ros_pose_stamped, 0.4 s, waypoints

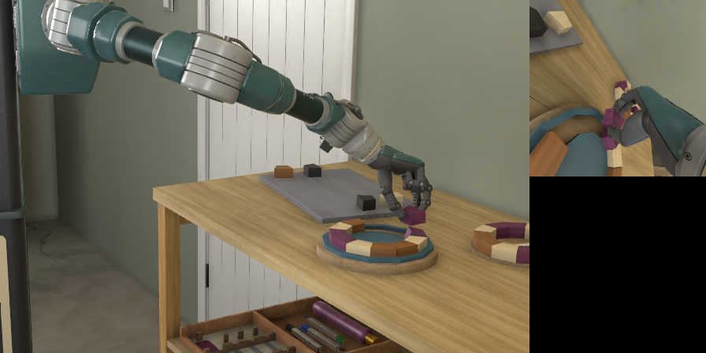R 663 -361 74, 20 -33 -92, 97 22 14, 27, tips 15 25 124, 24 67 125, 6 67 125, -10 42 56, -22 42 51. Base. Camera -103 -1838 565, 29 92 -25, 95 -30 2
pose: {position: {x: 0.6629, y: -0.3607, z: 0.0737}, orientation: {x: 0.622, y: 0.757, z: -0.065, w: 0.188}}
gripper: {position: 0.0267}
thumb: {thumb_x: 0.0150, thumb_y: 0.0255, thumb_z: 0.1240}
index: {index_x: 0.0241, index_y: 0.0670, index_z: 0.1254}
middle: {middle_x: 0.0059, middle_y: 0.0674, middle_z: 0.1254}
ring: {ring_x: -0.0100, ring_y: 0.0420, ring_z: 0.0560}
little: {little_x: -0.0218, little_y: 0.0417, little_z: 0.0511}
base: {forward: 0.0000, left: 0.0000, turn_left: 0.000}

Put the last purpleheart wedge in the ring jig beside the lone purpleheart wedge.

pose: {position: {x: 0.6611, y: -0.3616, z: 0.0579}, orientation: {x: 0.628, y: 0.752, z: -0.062, w: 0.192}}
gripper: {position: 0.0121}
thumb: {thumb_x: 0.0163, thumb_y: 0.0448, thumb_z: 0.1190}
index: {index_x: 0.0228, index_y: 0.0564, index_z: 0.1226}
middle: {middle_x: 0.0055, middle_y: 0.0579, middle_z: 0.1222}
ring: {ring_x: -0.0096, ring_y: 0.0409, ring_z: 0.0569}
little: {little_x: -0.0211, little_y: 0.0409, little_z: 0.0517}
base: {forward: 0.0001, left: 0.0000, turn_left: 0.000}
